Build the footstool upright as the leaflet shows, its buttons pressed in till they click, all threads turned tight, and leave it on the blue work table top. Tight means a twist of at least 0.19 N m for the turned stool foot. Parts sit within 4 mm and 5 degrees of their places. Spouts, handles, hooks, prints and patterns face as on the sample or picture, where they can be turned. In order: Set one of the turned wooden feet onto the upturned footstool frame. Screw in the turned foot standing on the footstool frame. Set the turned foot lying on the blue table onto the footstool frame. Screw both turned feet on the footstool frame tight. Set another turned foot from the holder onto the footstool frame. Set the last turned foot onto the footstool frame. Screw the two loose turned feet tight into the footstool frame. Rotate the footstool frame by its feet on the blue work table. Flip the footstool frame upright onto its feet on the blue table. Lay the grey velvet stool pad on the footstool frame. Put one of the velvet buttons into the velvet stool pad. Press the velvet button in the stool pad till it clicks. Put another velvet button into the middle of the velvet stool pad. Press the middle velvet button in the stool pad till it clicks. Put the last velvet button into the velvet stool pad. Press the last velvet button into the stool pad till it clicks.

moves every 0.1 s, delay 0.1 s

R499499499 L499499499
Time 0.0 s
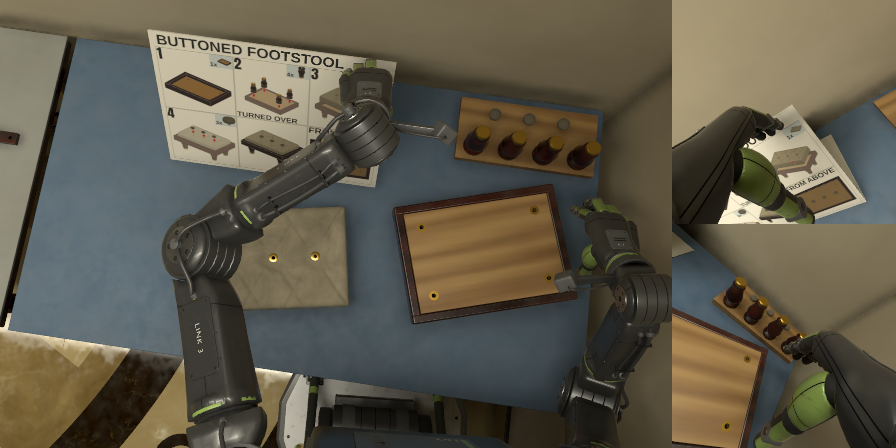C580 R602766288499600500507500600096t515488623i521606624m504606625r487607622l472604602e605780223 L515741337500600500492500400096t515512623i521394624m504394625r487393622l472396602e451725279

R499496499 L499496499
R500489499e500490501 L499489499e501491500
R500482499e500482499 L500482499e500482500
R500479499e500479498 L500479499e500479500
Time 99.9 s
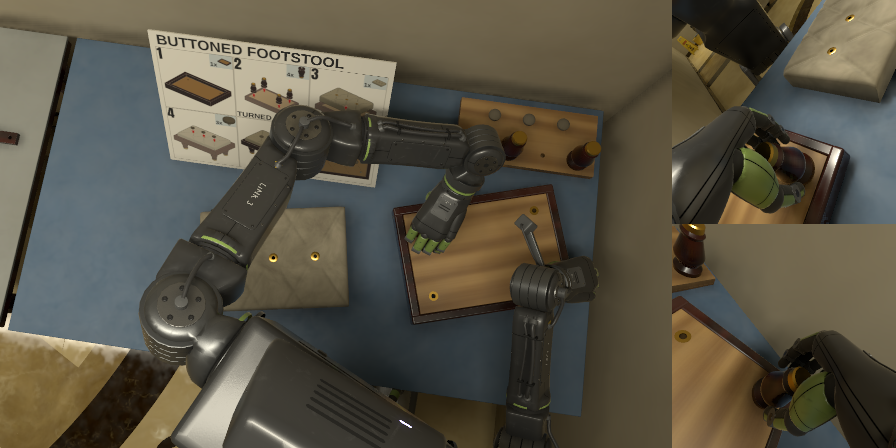C580 R601793277500600500595500530052t515513625i521580626m504580625r488579622l472580609e574773200 L540794302500600500543500590052t515486624i521420626m503419625r488421622l472418609e484729321

R497499499500444500500 L499499499500444500500
R497500498500444501500 L499499499500444500500
R498499499500445502500t500507500i500495500m500495500r500495500l500491500 L499499500500445499500t500494500i500505500m500505500r500505500l500504500e450502509
R499499499500448501500 L499499500500448499500
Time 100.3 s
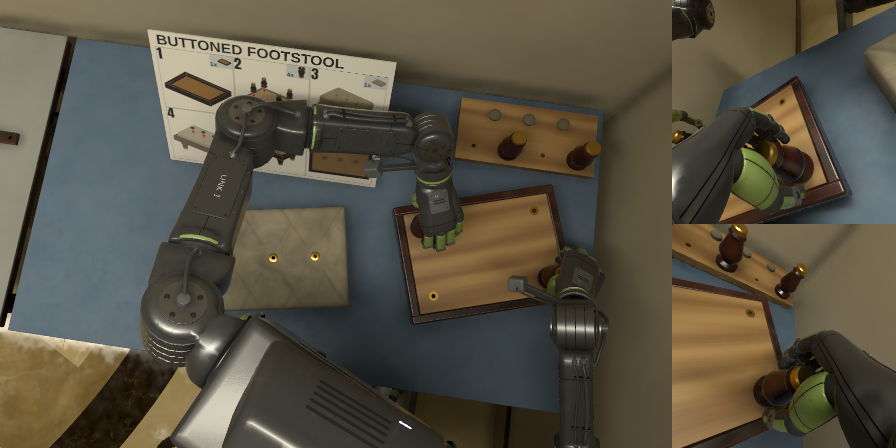C580 R601793277501600500543500590052t515513625i521580626m504581625r488581622l472583609e589763182 L540794302499600500464500593052t515487624i521420626m504420625r488419622l472417609e464733326

R499498499500455501500t500506500i500495500m500495500r500495500l500497500 L499499499500455499500i500505500m500505500r500505500l500504500
R500498499500472501500t500505500i500494500m500495500r500495500l501497500 L499499499500472499500t500496500i499500500m500505500r500505500l500505500
R500498500501489501500t500502500i500498500m500499500r500494500l501497500 L499498500500489499500t500496500m500501500
Rt501507498i500496499m500499499 L499499500500498500500l501504500
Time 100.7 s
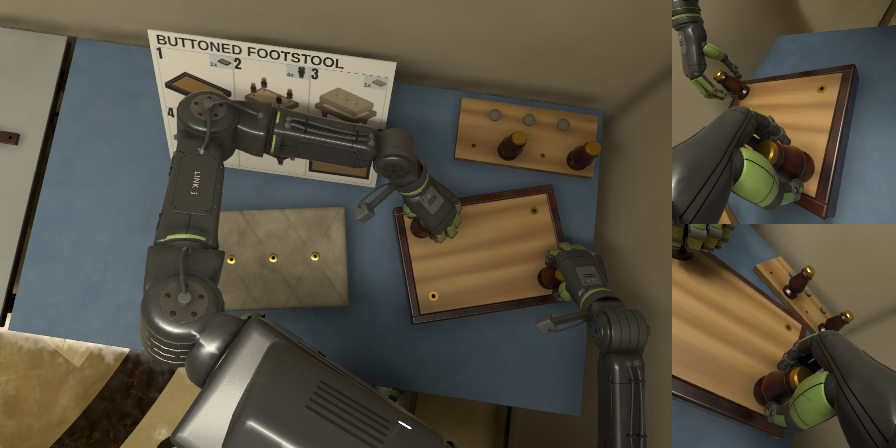C580 R601793277501600500491500600039t515520625i521575626m504575626r488574622l472576610e601751178 L540793302500600500422500562042t515481624i521423626m504425626r488426622l472423609e450733328

R498499499500506500500t501513497i499493498m500498499e494507500 L499499500500506500500t500497499i500504499m500502499r500503500l501504500
R498499500500523500500t501515496i499492498m500496499e479523501 L499499500500524500500t501491498i500508499m500504499
R498498501501540500500t501515497i499490498m501494499r500499500l500498500 L499499499500540500500t501485497i500511499m500506499l500502500
R499498501501550499500t502515497r500498500 L499499499500549500500i500510499
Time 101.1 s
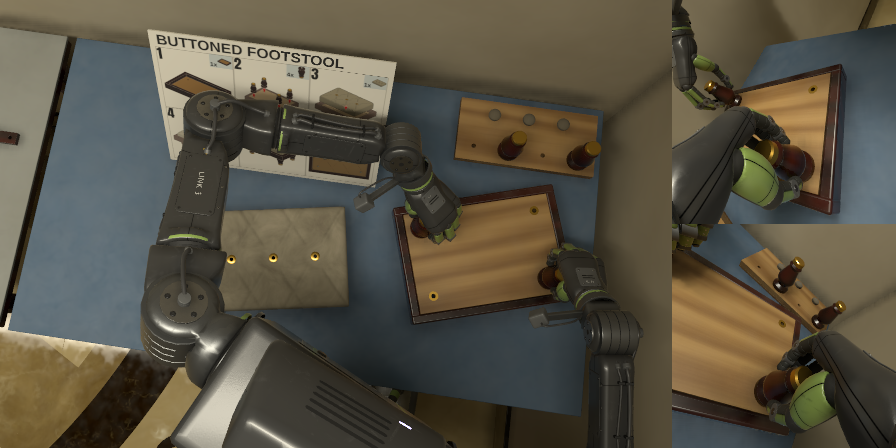C580 R601793277500600500513500599036t514523624i521574625m504575625r488570622l473573610e597755178 L540793302500600500437500578038t516478624i521424625m504425625r488429622l473428609e452733328

R500498501501554499500i500489498l500498500 L499499499499553500500t500485497i500510498m500506498r500502500l500502500
R500497501501556499500m500494499 L499499499499556500500i500511498m501507499r500503500l500503500
R500497501501557499500i499490499 L498499499500557500500e552490487
R501496500501556498500 L498499499500556499500t501484497
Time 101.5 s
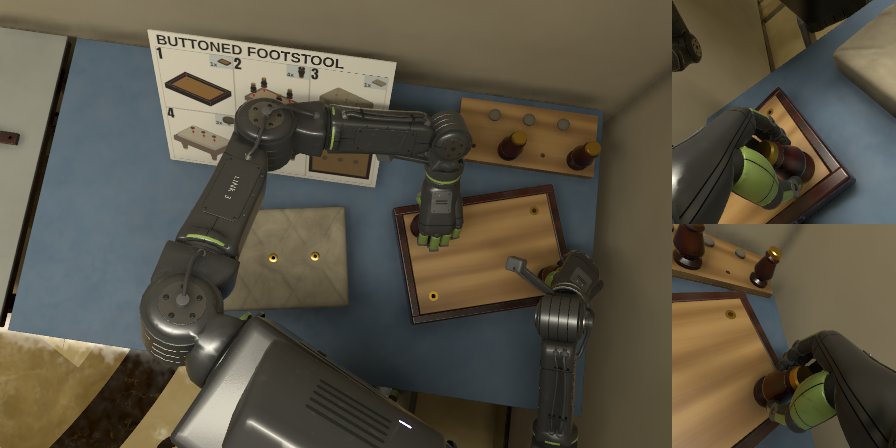C580 R600793277500600501579500561036t514523624i522573625m504574625r488568622l473571610e582769186 L541793302500600499510501599037t515478624i521426625m504427625r488432622l473430609e471732325

R500496500500555498500t502512498i499493499m500496499 L498499500500554500500t501486498i500508499m500505499
R500496500500539499500t500505499i500497499m500499500 L498499500500538500500t501494499i500503499m500502499
R499497500500518499500t499500500i500501500m500502500r500501500l500501500 L498499500501517500500t500500499i500499500m500499500r500499500l500499500
R499498499500504499500t500498500i500503500m500504500r500503500l500503500 Lt500502500i500497500m500497500r500496500l500496500
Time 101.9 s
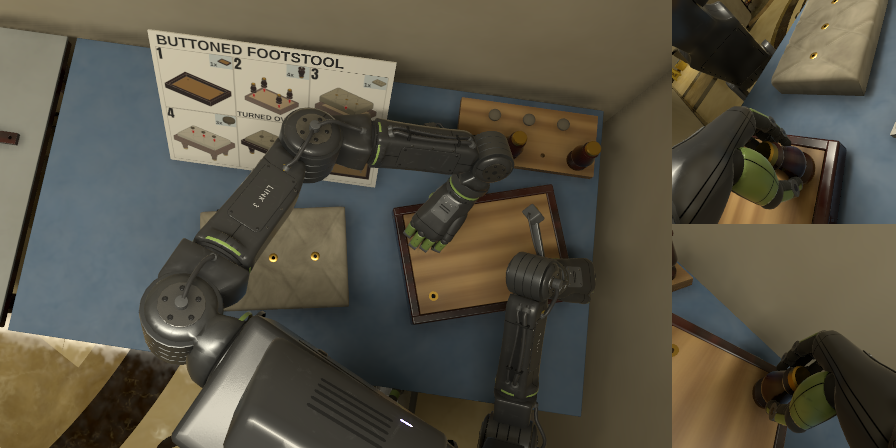C580 R601793277500600501600500501036t515521624i521572625m504573625r488568622l473571610e568775205 L541793302501600499568500573038t515479624i521426625m504427626r488433622l473431609e488729319

R499498500500497500500t500496500i500506500m500506500r500505500l500505500 L498499500500498500500t500504500i500495500m500495500r500494500l500494500
R499499500499479500500t500492500i500508500m500506500r500512500l500510500 L499499499500480500500t500507500i500493500m500493500r500488500l500487500e489502506
R499500500499459500500i500505500r500510500l500509500 L499500499500459500500i500496500r500490500l500490500
R498500499499447500500t500496500 L499499499500447500500t500504500e459507517
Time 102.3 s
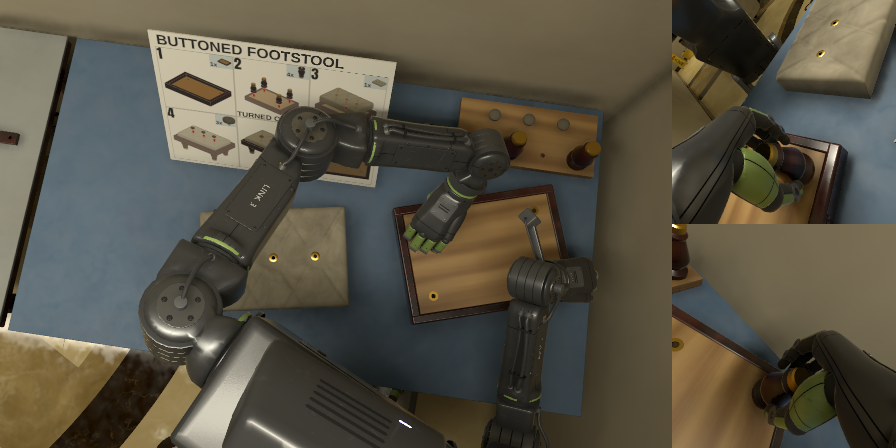C580 R601793277501600500598499520049t514516624i521580626m504579625r488577622l473578610e570775203 L541793302501600500553500585049t515485624i521420625m504421626r488424622l472421610e487729320

R497500498499444501500 L499499499500444500500
R497500498499443501500 L499499500500444500500
R498500499500444501500t501505500i500496500m500496500r500496500l500498500 L499499500500444500500t500495500i500504500m500504499r500504500l500502500
R498499499500448501500t501506500i500495500m500495500r500495500l500492500 L499499500500447499500t500493500i500505500m500506499r500505500l500504500e453502507
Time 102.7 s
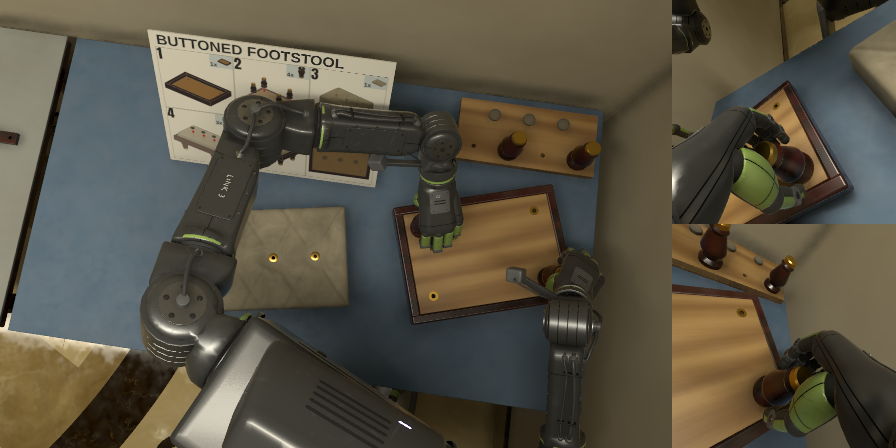C580 R601793277501600499553500585052t514514624i521580626m504580625r488581622l473582610e584767184 L540794302500600500475500597053t515487624i521420625m504419626r488419622l472418609e467732326

R499499499500451501500t500506500i500495500m500495500r500495500l500497500 L499499500500451499500i500505500m500505500r500505500
R500499499500461501500t500504500i500494500m500495500r500495500l500497500 L499499499500461499500t500496500i500505500m500504500r500505500l500504500
R500498499501478501500t500501500i500498500m500498500r500495500l500497500 L499499499500479499500t500496500i499500500m500499500r500504500l500504500
Rt500503499i500497499r500494500l500494500 L499499500500493500500t500499500i500501500m501500500r500504500l500505500
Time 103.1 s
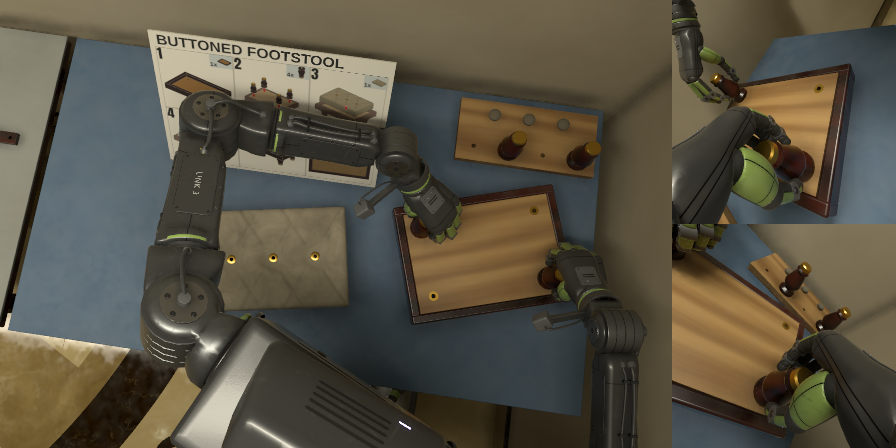C580 R601793277501600500494500600040t515520624i521574626m504574625r488574622l473577610e598754178 L540793302500600500423500564041t515481624i521424625m504425625r488426622l472422609e451732328

R498499499500498501500t501510498i499495499m500498499 L499499500500498500500t501494499i500504499m500502499
Rt501516497i499491499m500496499r500498500 Lt501488498i500508499m500504500
Ri499492499 Lt501485497i499509499m500505499
Rt501515497i500490498m500494499r500498500l500498500 Lt501484496i499510498m500505499r500501500l500502500
Ri500489498m501493499 Li499511499m500506499r499503500l500503500
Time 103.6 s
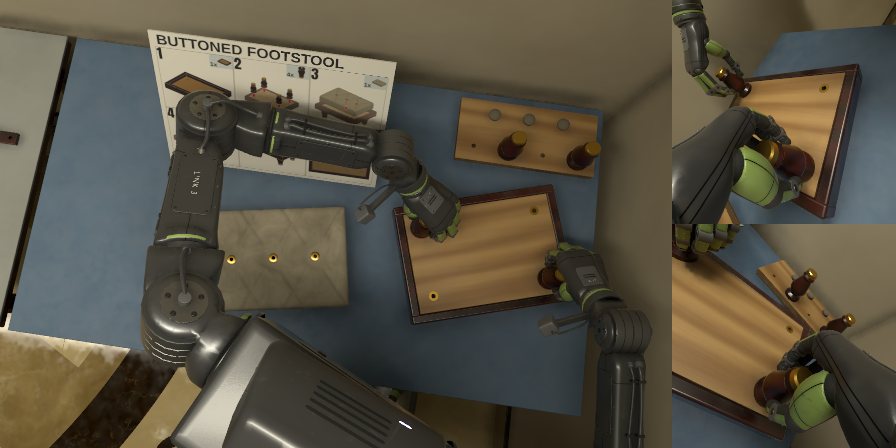C580 R601793277500600500490500599036t515523624i521573626m504574625r488570622l473571610e599753178 L540793302500600500421500561038t515478624i521425625m504426625r488429622l472427609e449732328

Rt501513497i500490498r500498500l500498499 Li499511498
R499500500500501500500t501512498i500491499m501495499 L499499500500501500500t502485497
R499500500500504500500t501511498i500493499r500499500 L499500500500504500500
R499500500500520499500t501510499m500496499 L499500500500520500500
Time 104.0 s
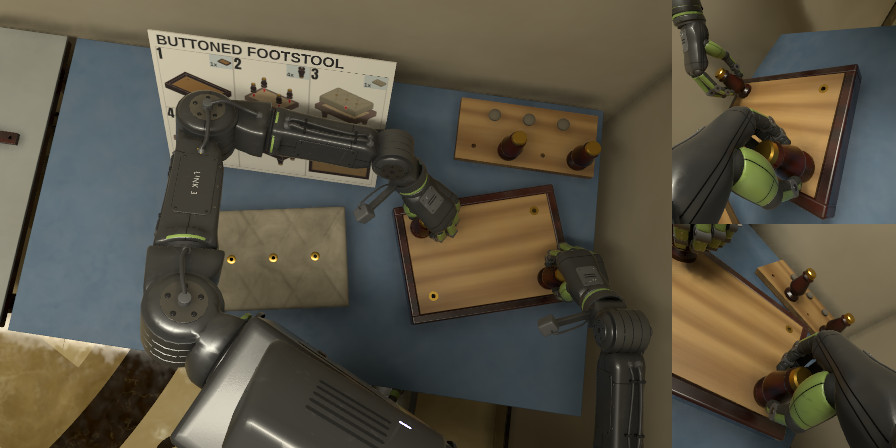C580 R601793277500600501491499600036t515522624i521573626m504573626r488567622l473569609e599753178 L540793302500600500422500562037t515478624i521425625m504426625r487432622l472429609e449732328

R499500500500537499500t501508499i499495499m500497499 L499500500500537500500
R499500500501548499500t501506499 L499500500500548500500
R499500500501553499500t501505499i499496499m500497499 L499500499500553500500e547496494
R500499500501556499500t502503499i500497499 L499500499500555500500t500486497i500510498
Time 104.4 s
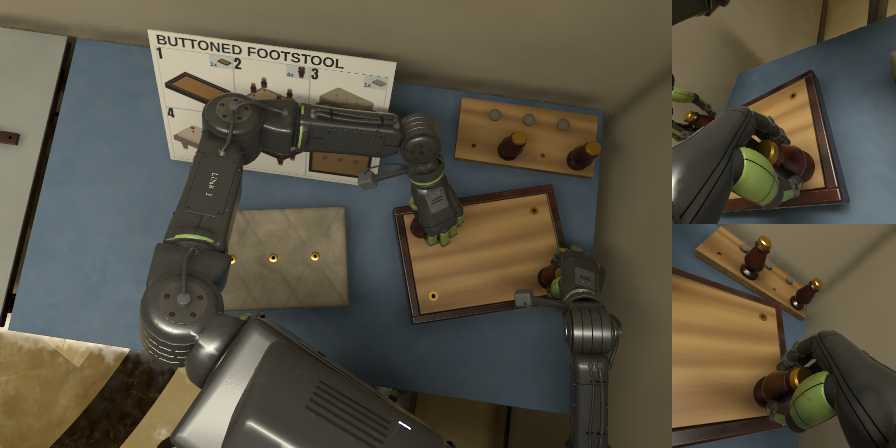C580 R600793277500600501544499590037t514522624i521573626m504574626r488567622l473569609e592760179 L541794302501600500466500594037t516478624i520425625m503426625r487432622l472429609e459733327

R501498500501557499500 L498500499500556500500
R500498500501557499500t502507499i500495499 L498499499500556500500t499486497m501504499e550491484
R500498500501556499500t501511498i499494499m500497499 L498499499500555500500t500487497i500508499
R499497500500543499500t501505500i500497500m500499500 L499499499500542500500t499494499i500503500m500502500
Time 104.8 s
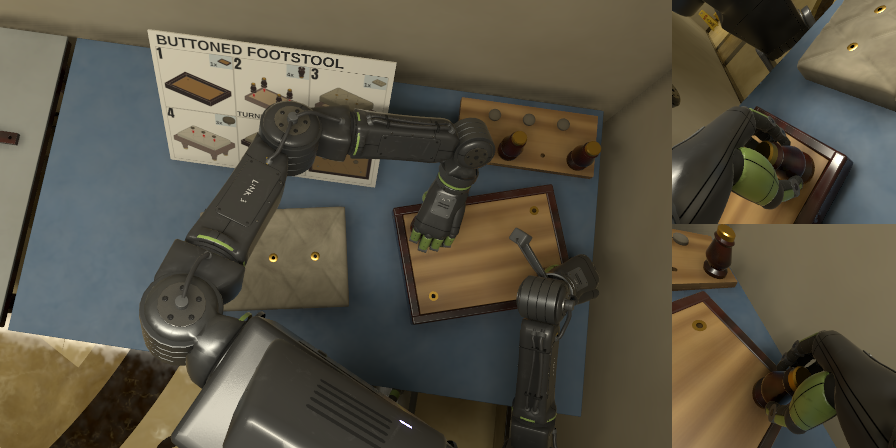C580 R601793277500600501596500529037t515521624i522572625m504573625r488567622l473569609e575773195 L541793302501600499545500589037t517478624i521426625m504427625r487432622l472429609e481730322

R499497499500523499500t500499500i500501500m500501500 L499500499500522500500t498500500i500499500m500499500
R499498499t501497500i500503500m500502500r500503500l500503500 Lt496502500i500496500m500497500r500497500l500497500
R499499499500500500500t500494500i500505500m500504500r500505500l500505500 L499500498501500500500t496504500i500494500m500495500r500495500l500495500
R499499499499484500500t500493500i500507500m500507500r500512500l500511500 L499500499501484500500t497507500i500493500m500493500r500488500l500488500
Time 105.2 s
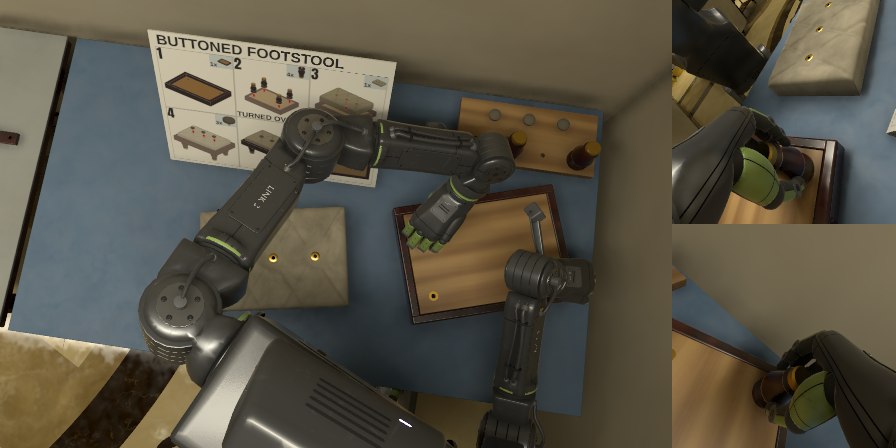C580 R600793277501600501600499499040t515519624i521575625m504574625r488568622l473571609e568775206 L540794302500600499569501572041t517481624i521424625m504425625r487430622l472428610e489728319

R499499499499462500500i500505500m500505500r500512500e523494466 L499500499501463500500t498507500i500496500m500496500r500489500l500491500e475504513
R499500499499449500500 L499499500500449500500i500499500l500493500
R498500499499445500500l500504500 L499499500500445500500t500502500
R498499499500444501500r500501500 L499499500500443500500e448508514
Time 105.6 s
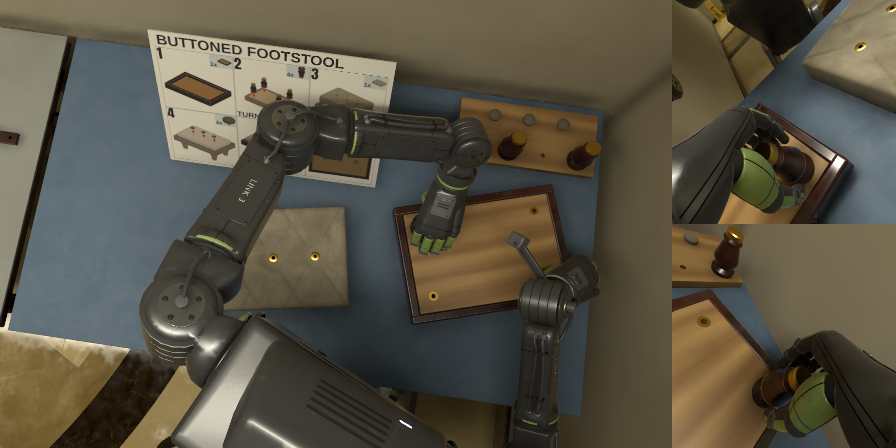C580 R601793277501600500585500553052t514513624i522580625m504580625r488581622l473580609e576773194 L541794302500600500521500598053t515488624i521420625m503420625r487419622l472417610e479730323

R498499499500444501500t501503500i499499500m500499500r500499500l500499500 L499499500500443499500t500497500i500501500m501501500r501501500
R499499499500447501500t501506500i500495500m500495500r500495500l500494500 L499499500500446499500t500494500i500505500m500505500r501505500l500509500
R499499499500450501500i500495500 L499499500500450499500m500505500e459498506
R500499499500458501500t500505500i500495500m500495500r500495500l500494500 L499498500500458499500t500495500i500505500m500505500r500505500l500503499
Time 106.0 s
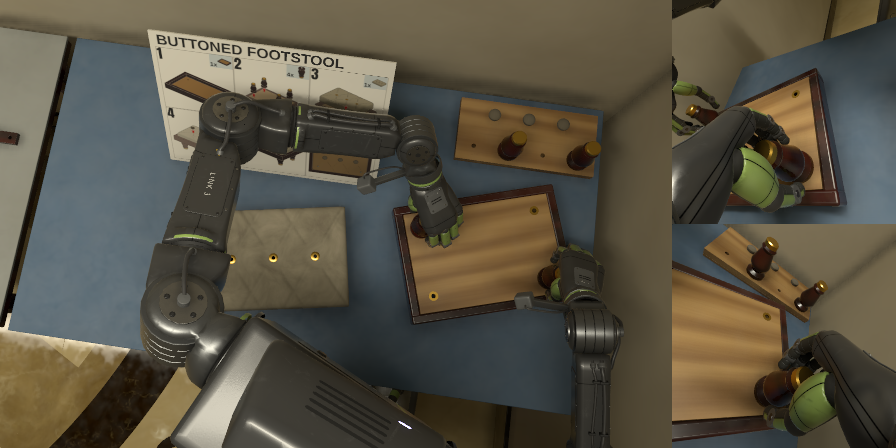C580 R600793277501600500522500598046t515517624i521578625m504577625r488578622l472578609e592760179 L540794302500600500443500582047t515484624i521422625m504422625r488421622l472421610e458733327

R500498499500476501500t500504500i500495500m500495500r500495500 L499498499500476499500t500496500i501500500m500505500r500505500l500503499
R500498499500491501500m500500499 L499499499500491500500t500496500i500499500r500505500
R499499499i500498500m500499500r500495500l500497500 Lt500499500i500501500m500501500r500505500l500504500
Rt500508498i500496499m500498499 Lt501493499i500505500m500502499
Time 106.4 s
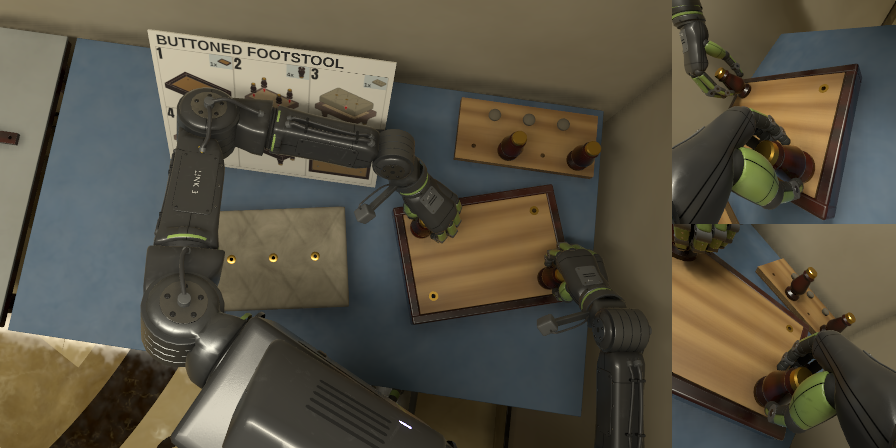C580 R601793277501600500490500600039t515520624i521574626m504575625r488573622l472574609e600753179 L541794302500600500421500561041t515480625i521423625m504426626r488427622l472426609e450731328

Rt501512498i499494499m500496500 Lt501487497i500509499m500503498
Rt500509498m500497499 Lt501485497i500509499m500505499
Rt501514497i499490498m500493499r500498500l500498500 Lt501484496i499509498
Rt502523494i500485497m501491498 Lt502477493i499514497m501508498
Rt502525493i500484497m501491498 Lt502476493
R499499500500501500500t502526492i500484496m501490497r500498500l500498500 L499499500500501500500t502474492i500517496m501511497r500503500l501503500
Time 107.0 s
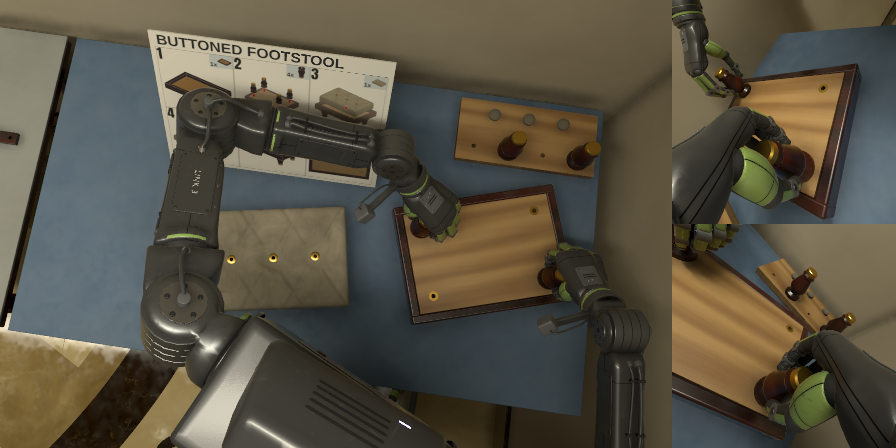C580 R601793277500600500491500600035t515523624i521573625m504574625r488568622l472570609e600753178 L540794302500600500421500561037t515477624i521425625m504426625r488430622l472428609e450731328

R499499500500503500500i499484496 L499499499500503500500
R499499500501508500500 L499499499500508500500t502475493
R499499500501513500500 L499499499500513500500t502472491i499518496l500501500
R499499500500500500500t503529491i499482496m500489497 L499499500500500500500t502468489i499520495m500512497
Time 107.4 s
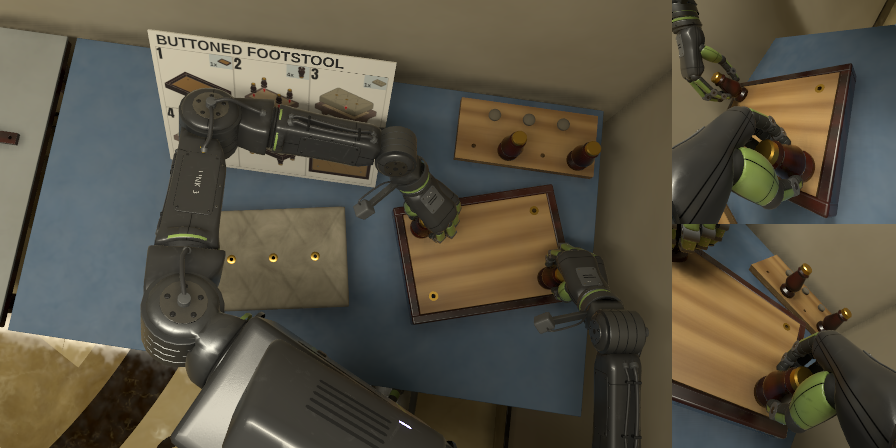C580 R601793277500600501499499600035t515523624i521573625m504574625r488567622l472569609e599753178 L541794302500600500426500567036t517477624i521425625m504427625r488433622l473430609e451732328

Rt504530490i499482495 Lt501467488
hold
Lm501512496
hold
Ri499481495m501489497 Lt502469489
Rt502535487i499479494m501488496 Lt501485496i499509498m500506498
Rt503536485i499478493m501487496 Lt500501500i500499500m499500500
Lt500502500i500498500m500498500r500497500l500497500
Rt503536486 Lt500504500i500496500m500496500r500495500l500495500
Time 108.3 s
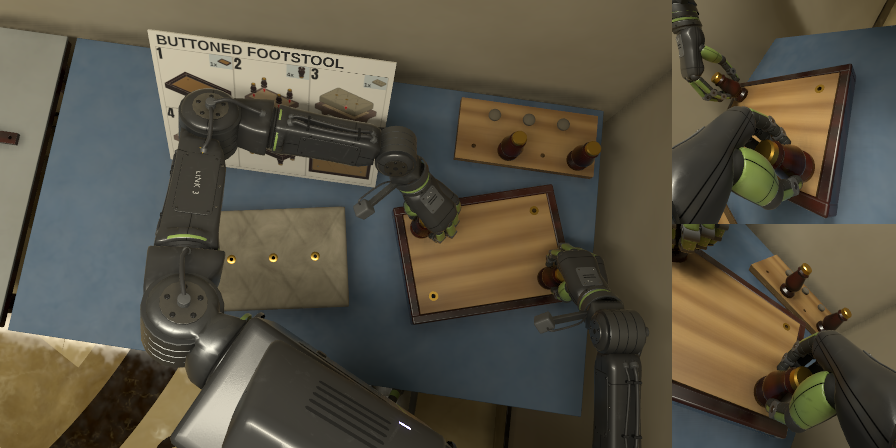C580 R601793277500600500496500600034t516524624i521573625m504573625r488567622l472569609e599753178 L540794302500600500425500566037t516478624i521425625m503426625r488433622l473431609e451732328

Rt502536486 Lt500510500i500492500m501492500r500488500l500489500
Li500492500r500489500
L499499499t500506500i500497500m501497500l500493500
Lt499501500i500502500l500496500
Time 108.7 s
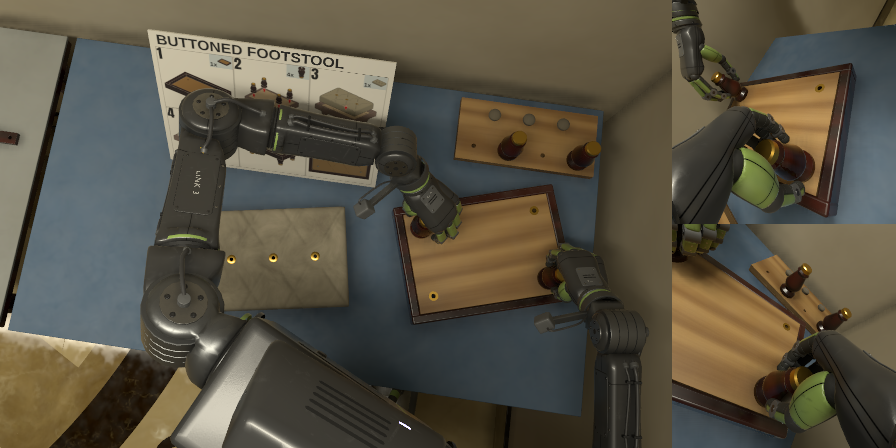C580 R601793277500600500496500600034t516524624i521573625m504573625r488567622l472569609e599753178 L541794302500600500424500566053t516486624i521417625m504419626r488422622l472421609e451732328

L499499499500499500500m500501500
L499499499500498500500
Lt500499500
hold
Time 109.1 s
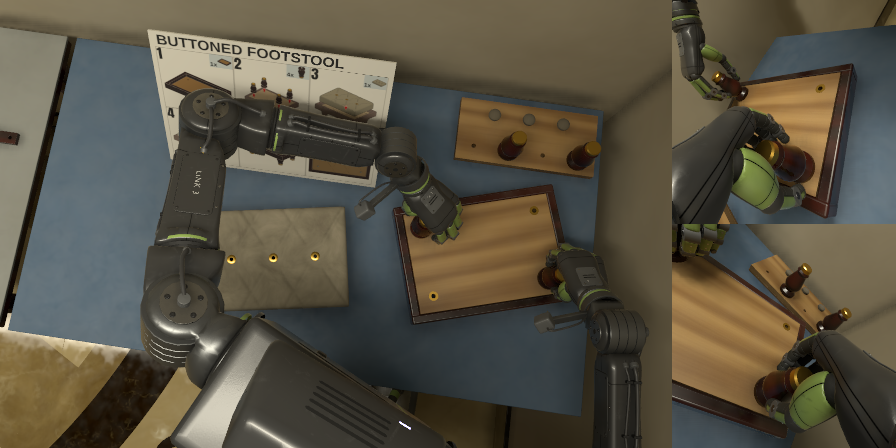C580 R601793277500600500496500600034t516524624i521573625m504573625r488567622l472569609e599753178 L541794302500600500424500564054t515487624i521419625m504419626r488419622l472417609e450732328

L499499500500497500500
L499499500500493500500t500499500i500501500m500502500r500501500l500501500
L499499500500493499500t500495500i500505500m500505500r500505500l500505500
L499499500500496499500m500505500
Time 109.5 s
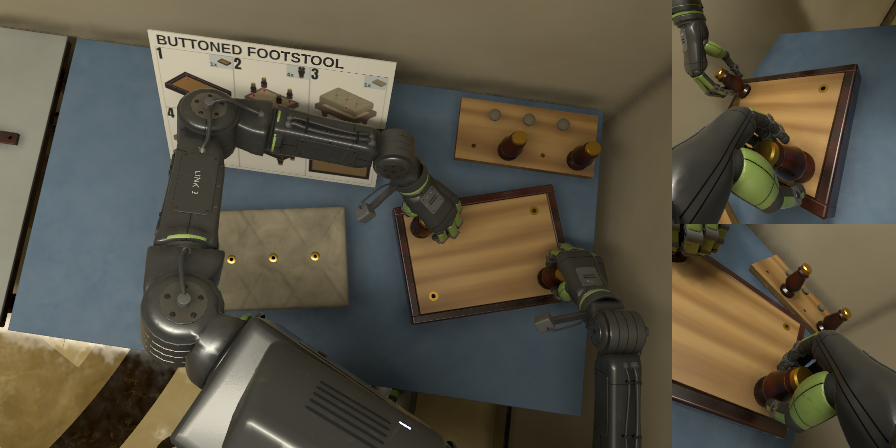C580 R601793277500600500496500600034t516524624i521573625m504573625r488567622l472569609e599753178 L541793302500600500420500560053t515487624i521419625m504419626r488420622l472417609e450732328

Lt500495500i500505500m500505500r500505500l500505500
Lt500496500i500505500m500505500r500505500l500505500
Lt500496500i500505500m500504500
Li499500500
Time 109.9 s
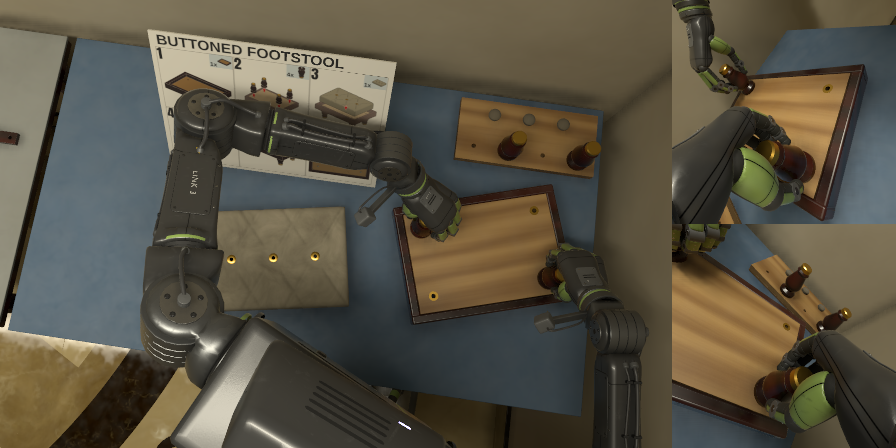C580 R601793277500600500496500600034t516524624i521573625m504573625r488567622l472569609e599753178 L541793302501600500418501558042t515481624i521424625m504426626r488426622l472424609e449732328

Lt500497499i499502499r500504500l500504500
Lt501490499i499506499m500503499
Lt501484497i500510498m500505498
Lt501488498i500508499m500504498
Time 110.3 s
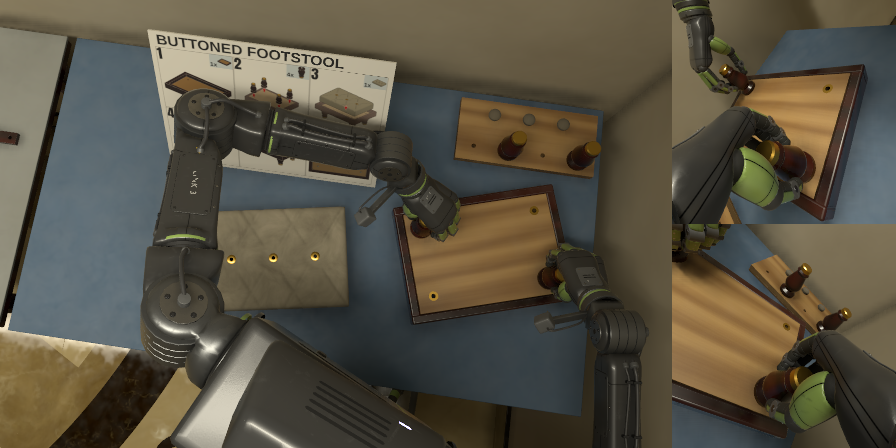C580 R601793277500600500496500600034t516524624i521573625m504573625r488567622l472569609e599753178 L541793302501600500418501558038t515479624i521425625m504427626r488431622l472429609e449732328

Lt501486497i500510498m500506498r500502500l500502500
L498500500500498500500
Rt501536486
Lt501486497i499511498m501506499
Lt501485497
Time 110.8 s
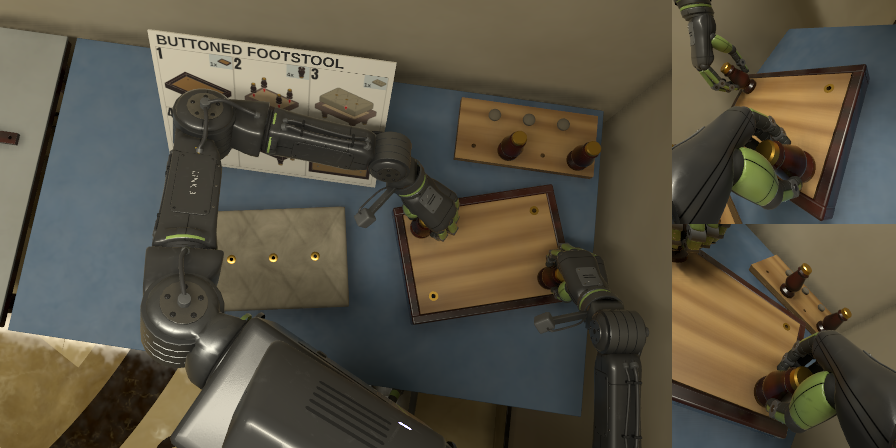C580 R601793277500600500496500600034t516524624i521573625m504573625r488567622l472569609e599753178 L541793302501600500417501556037t515478624i521426625m504427625r488433622l472431609e448732328

hold
Lt501486497
Lt502475493i500517497m500509498
Lt504464487i499523494m501512496
L499500500500504500500t504464486
L499500499500509500500t504463486i499524493m501514496r500501500l500502500
L499500499500513500500
L499500499500515500500
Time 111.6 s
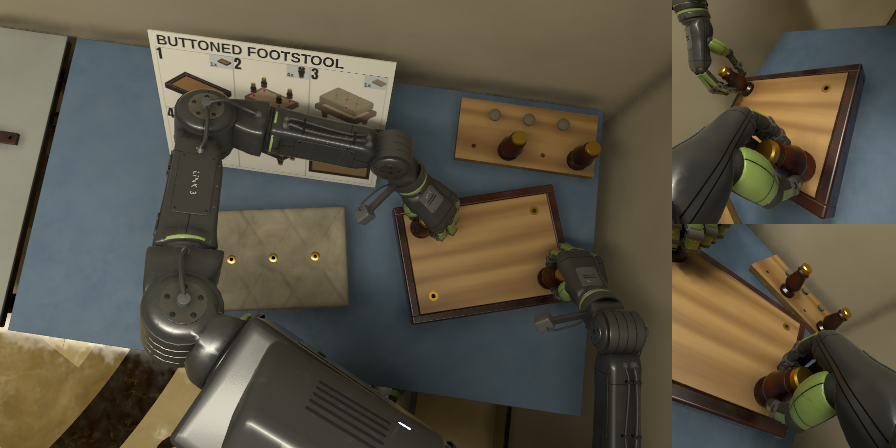C580 R601793277500600500496500600034t516524624i521573625m504573625r488567622l472569609e599753178 L541793302501600500421501561035t516477624i521425625m504428625r488433622l472431609e449732328

L498500498500512500500t501464486i499525493m501513496
L498500498
hold
Lt498464485
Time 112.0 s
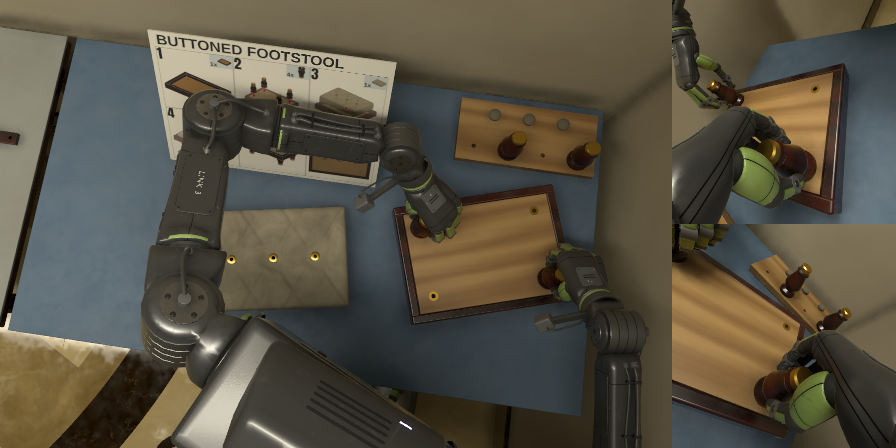C580 R601793277500600500496500600034t516524624i521573625m504573625r488567622l472569609e599753178 L541793302501600500430501572034t519477624i521426625m503429625r488434622l472433609e452732328

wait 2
R499499500500501500500 Lt497474492i500518496m501509498
R499499500500503500500 Lt499492498i500505499m500503499
R499499500500507499500 Lt500501500i500499500m500499500r500499500l500499500
R499499500501511499500 Lt500503500i500497500m500497500r500496500l500496500
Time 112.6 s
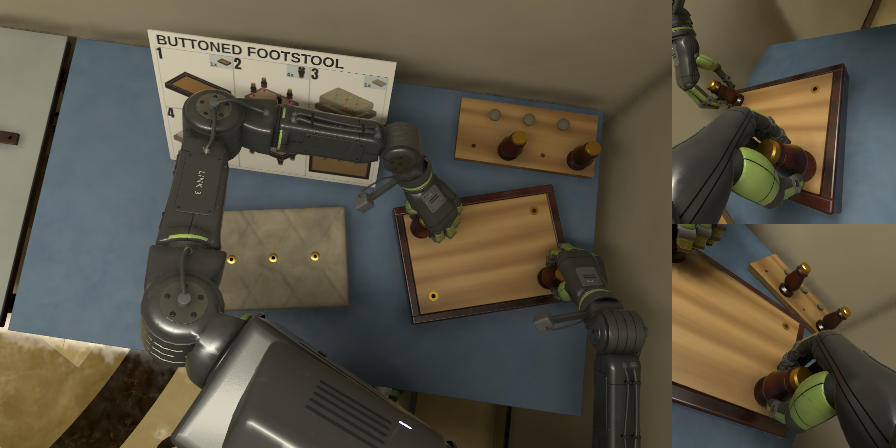C580 R601793277500600500498500600034t515524624i521573625m504573625r488567622l472569609e599754178 L541793302501600500430501572035t519477624i521425625m502429626r488434622l472433609e452732328

R500499500501514500500 Lt500506500i500495500m501495500r500493500l500493500
R500499500500515500500 Lt498514500i500488500m501488500r500488500l500483500
R501498500500515499500 Lt497512500i500491500m502487499r500488500
R501498500500514499500 Lt497507500i500498500m501493499r500489500
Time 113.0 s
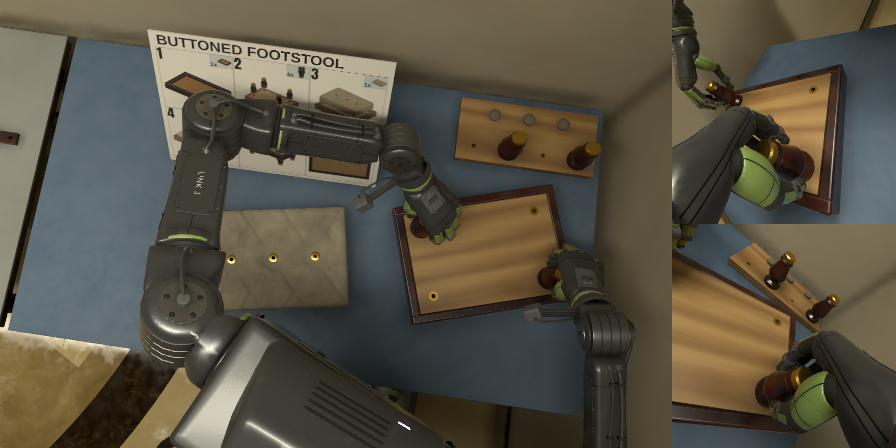C580 R600793277500600501517500599034t511524624i521572625m504574626r488567622l472569609e596756178 L540794302501600500431501572048t518484624i521419626m503422626r488427622l472424610e452732328

R501498500500511500500 Lt498501500m501500500
R500499499500495500500t509535487i499479494m500484495
R500499499
hold
